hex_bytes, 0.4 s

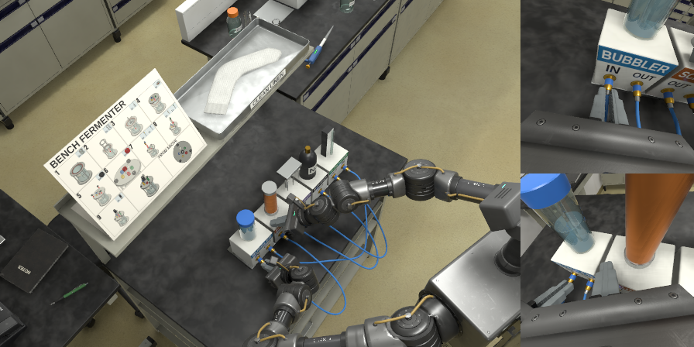R -54 1529 826, -78 60 15, 20 0 98, 0. L -86 1603 709, -60 60 53, 66 -1 75, 9. Base. Camera 1659, -6 83 56, 100 7 0

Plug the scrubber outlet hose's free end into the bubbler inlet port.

8097FB7F7800800800FFB80B7F97F3800800800B6A800800800
